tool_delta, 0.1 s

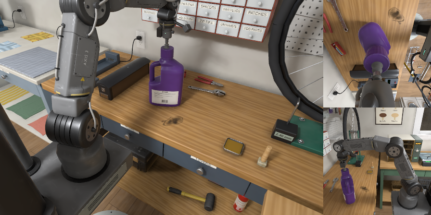R 29 333 856, 1 100 1, -34 1 -94, 0. Base. Camera 610, 1 60 80, 100 -2 0

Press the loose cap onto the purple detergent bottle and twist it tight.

R502500520499500541500 B500500500
